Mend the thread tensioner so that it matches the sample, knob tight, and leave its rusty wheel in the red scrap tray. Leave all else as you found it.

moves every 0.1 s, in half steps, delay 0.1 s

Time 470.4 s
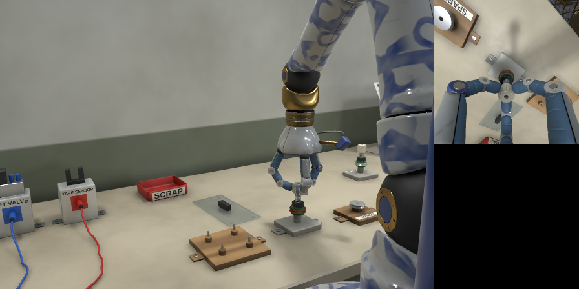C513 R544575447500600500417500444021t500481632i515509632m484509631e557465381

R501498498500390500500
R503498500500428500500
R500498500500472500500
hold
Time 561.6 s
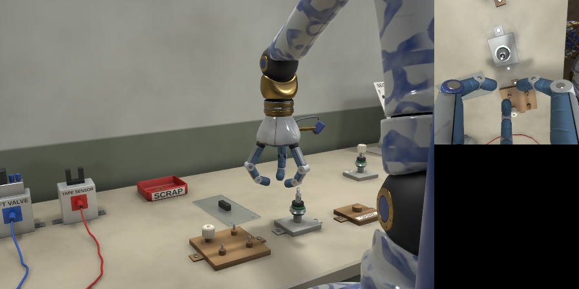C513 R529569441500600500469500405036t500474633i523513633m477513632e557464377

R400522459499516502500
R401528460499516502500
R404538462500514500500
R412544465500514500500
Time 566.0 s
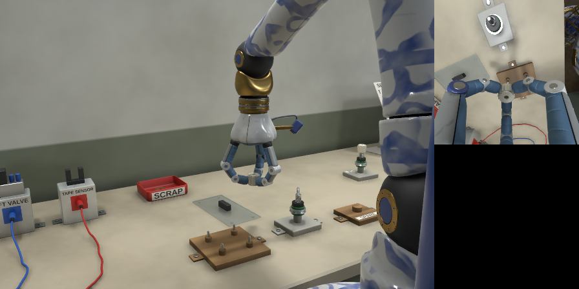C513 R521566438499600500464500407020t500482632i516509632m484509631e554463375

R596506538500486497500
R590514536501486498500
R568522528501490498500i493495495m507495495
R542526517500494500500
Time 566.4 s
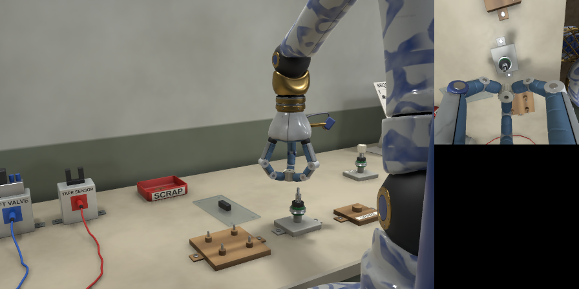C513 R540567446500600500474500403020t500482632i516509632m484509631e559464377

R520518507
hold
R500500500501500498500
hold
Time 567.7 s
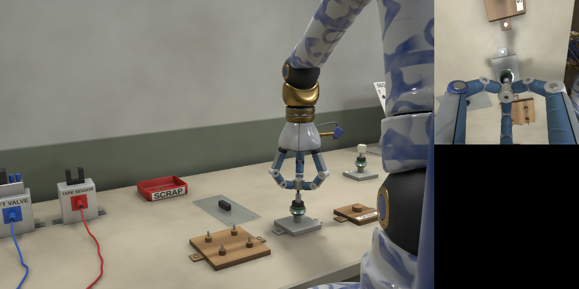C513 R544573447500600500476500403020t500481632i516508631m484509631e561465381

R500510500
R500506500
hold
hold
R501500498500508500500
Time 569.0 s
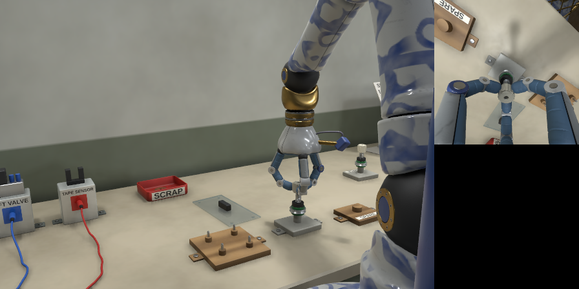C513 R544575447500600500409500459020t500482631i516508631m484509631e558466381

R501500498499616502500
R501500498499616502500
R501500498499618502500
R501500498500618500500
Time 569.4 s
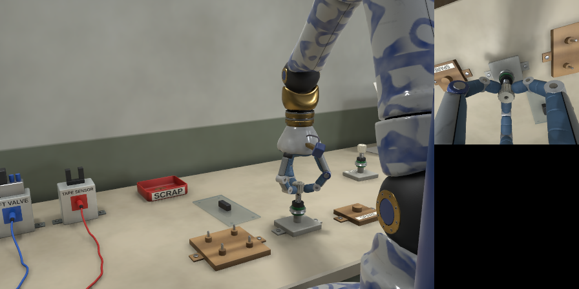C513 R544575447500600500405500530020t500482632i516509631m484509631e555465381

R501502498500618500500
R501502498500616500500
R501500498499616502500
R501500498499618502500
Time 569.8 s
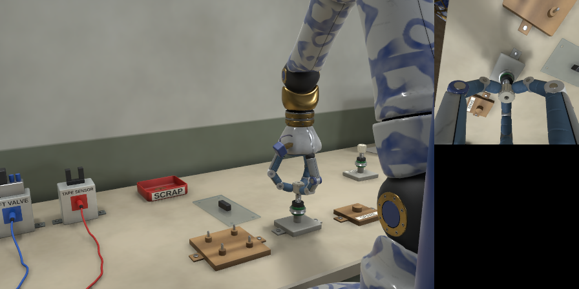C513 R544575447500600500469500595020t500482632i516509631m484509631e552466381

R501502498500618500500
R501502498500616500500
R500500497500616500500
R500500497500618500500
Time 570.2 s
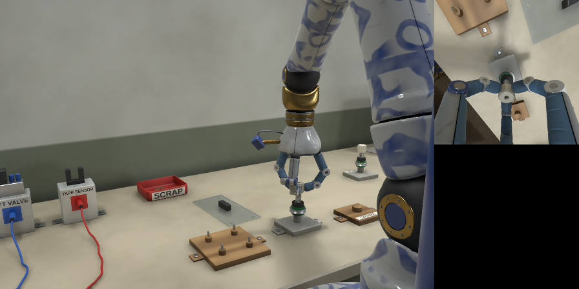C513 R544575447500600499550500587020t500482632i516509632m484509631e549466380

R501502498500618500500
R501502498500618500500
R498500499500616500500
R498500499500616500500
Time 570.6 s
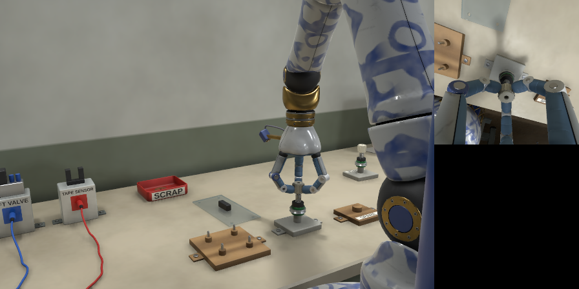C513 R544575447500600499595500531020t500481632i516508632m485508631e546466380

R500502500500618500500
R500502500500618500500
R500500500500608500500
R500500500500570500500
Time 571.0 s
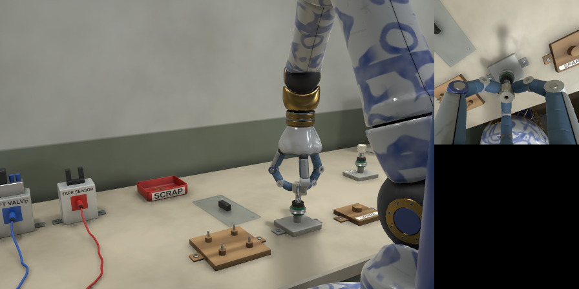C513 R544575447500600500581500441020t500481632i516508631m484508631e542467380

R500500500500528500500
hold
hold
R500502500500496500500t500504498i494497497m505495497
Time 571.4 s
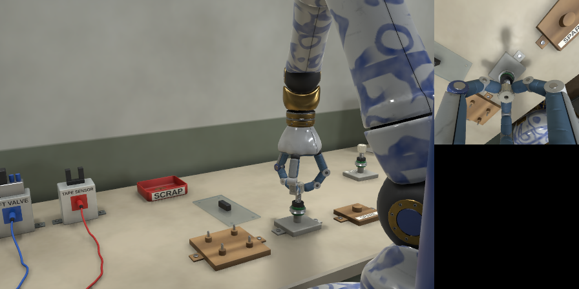C513 R544575447500600500558500419020t500481632i516508631m484508631e541467379

R500502500500494500500t500501499i498499499m502498499
R500500500500492500500t500499500i501500500m500501500
R500500500498486499500t500499500i501501500m499501500
R500502500500468500500t500498500i502501500m498501500
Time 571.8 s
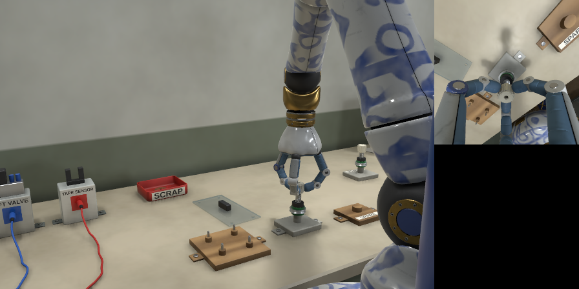C513 R544575447499600500561500421022t500480632i517509632m484508631e541467379

R500502500500448500500t500498500i502501500m498501500
R500500500501420498500
R500498500501398498500
R500498500500386500500
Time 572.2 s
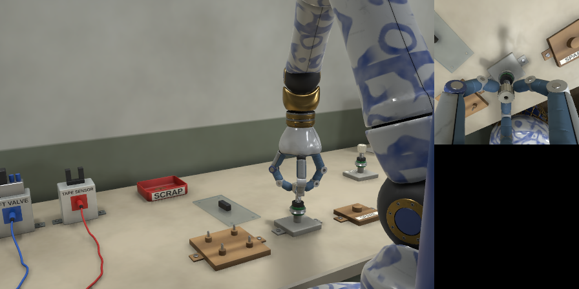C513 R544575447500600500585500448027t500478632i519510632m482510631e543467380

R500500500500384500500t500499500i501501500m499501500
R500500500500384500500m499501501
R500500500500384500500i501501501
R502498501500384500500m499501501
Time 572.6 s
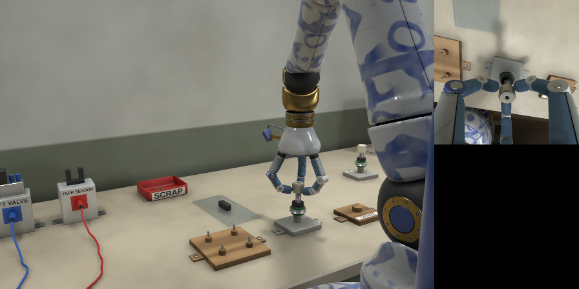C513 R544575447500600500599500517028t500478632i519510632m481510631e546466380

R502500501500382500500t500500501
R500500500500384500500
R500500500500384500500
R500500500500384500500
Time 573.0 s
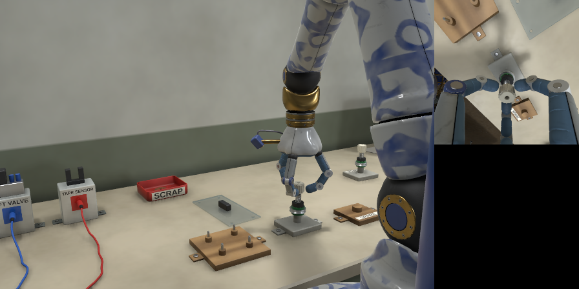C513 R544575447500600500545500590030t500477633i520511633m480511632e550466380

R500500500500384500500
R500500500500382500500
R500500500500384500500
R500500500501384498500
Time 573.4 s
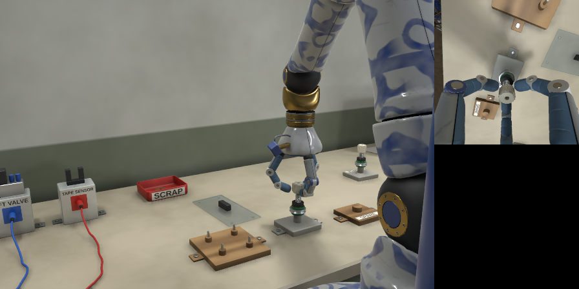C513 R544575447500600500464500593030t500477633i520511633m480511632e553466381

R500498500501384498500
R500498500498384499500
R500500500498384499500
R500502500500384500500
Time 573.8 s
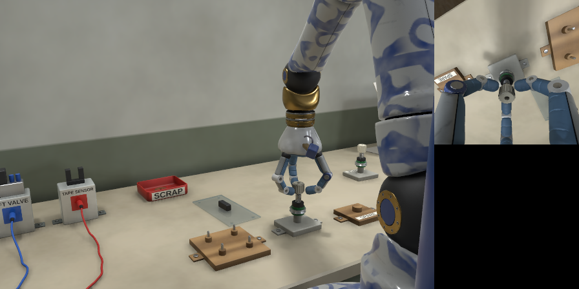C513 R544575447500600500407500536030t500477633i520511633m480511632e555466381

R500500497500384500500
R501500498500382500500
R500500500500382500500
R500500500500384500500
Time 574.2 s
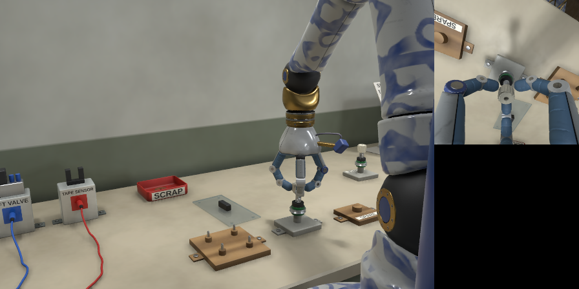C513 R544575447500600500411500455030t500477633i520511633m480511632e558466382

R500498500501390498500t500503500i497499500m502499500
R500498500501416498500t500505500i495498500m504498500
R500500500500448500500t500505500m504498500
R500500500500484500500t500501500i496498500m504498500
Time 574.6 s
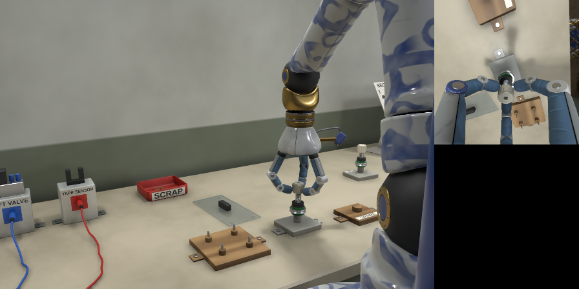C513 R544575447500600500466500406026t500480633i518510633m481510632e561466382

R500500500500512500500t500501498i498498498m503499498
R500500500500546500500t500504497i495497496m506497496
R500500500500574500500t500506496i492496494m508495494
R500500500502598501500
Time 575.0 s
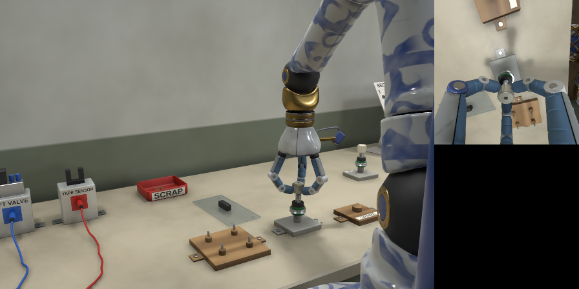C513 R544575447500600500461500408022t500481632i516508632m483510632e560466382

R500498500502610501500
R500498500500616500500i493497496
R500498500499616502500
R500498500499616502500
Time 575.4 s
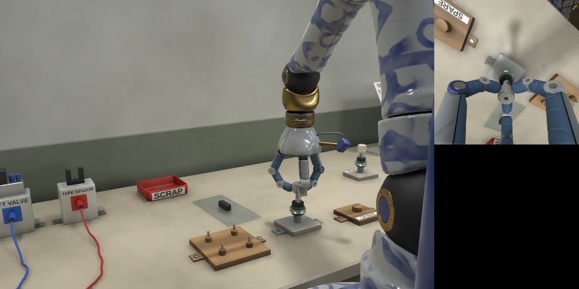C513 R544575447500600500409500460021t500482632i515508632m484510632e558466381

R500498500500618500500
R500498500500618500500
R500498500500618500500
R503498500500616500500
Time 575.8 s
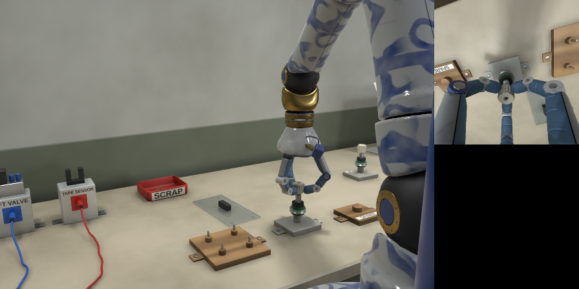C513 R544575447500600500409500541021t500482632i515508632m484510632e555466381

R503498500500616500500
R501498498502618501500m506493495
R501498498502618501500
R501498498499616502500
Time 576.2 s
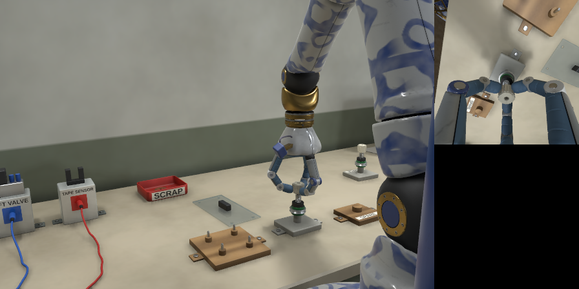C513 R544575447500600500459500591021t500482632i516509632m484510632e552466381

R501498498499616502500
R501498498500616500500
R501498498500618500500
R501498498500618500500
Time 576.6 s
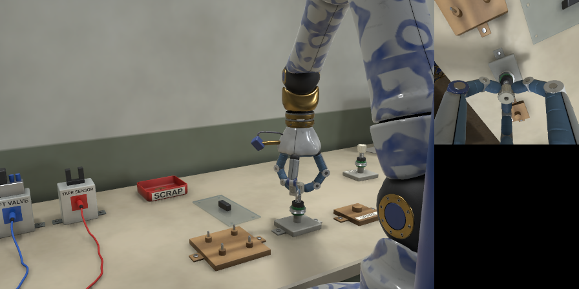C513 R544575447500600500550500587021t500482632i515509632m484509632e549466381

R501498498500616500500
R501498498500616500500
R500498497500618500500
R500498497500618500500
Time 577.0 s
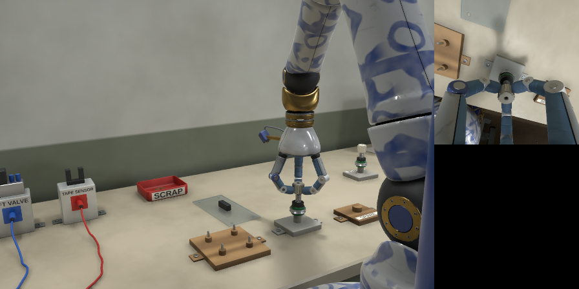C513 R544575447500600499595500531021t500481632i515508632m484509632e546466380

R500500497500616500500
R500500497500616500500
R500498497500610500500
R500498497500570500500
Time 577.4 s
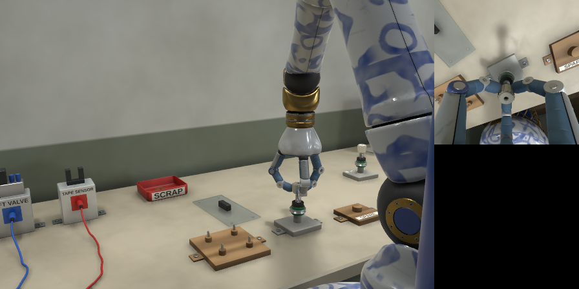C513 R544576447500600500581500441021t500481632i515508632m484509631e542467380

R498498499500528500500
hold
hold
R498498499500496500500t500504498i494498497m504495497
